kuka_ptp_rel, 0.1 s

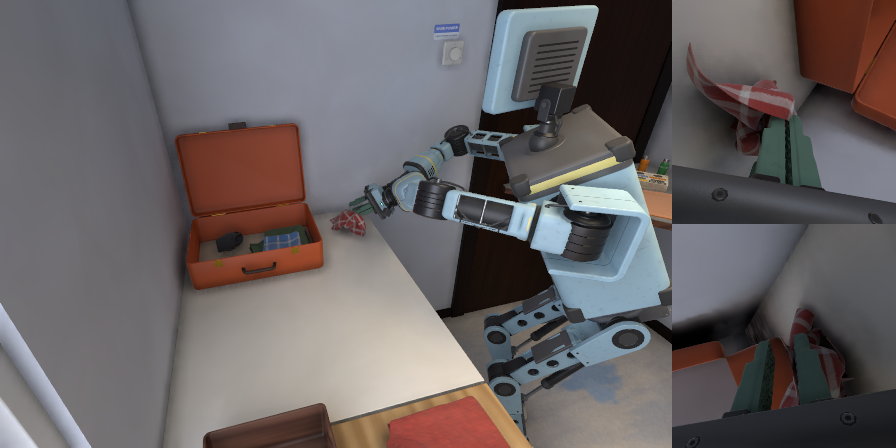R joints 114 46 -112 96 4 -42 10, 699 -256 61, 90 8 -43, -43 -4 -90, 19. L joints 121 -15 -114 65 40 -67 8, 651 -143 99, 84 -4 -54, 54 -7 84, 2. Torso joints 371. Base. Camera 378 1068 773, 25 -83 -50, -96 -27 -3

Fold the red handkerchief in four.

R: PTP_REL {A1 -0.03, A2 0.07, A3 0.01, A4 0.06, A5 -0.07, A6 0.01, A7 0.04}
L: PTP_REL {A1 1.24, A2 0.04, A3 0.30, A4 0.28, A5 1.94, A6 -0.05, A7 -4.21}
L: GRIP(0.1)
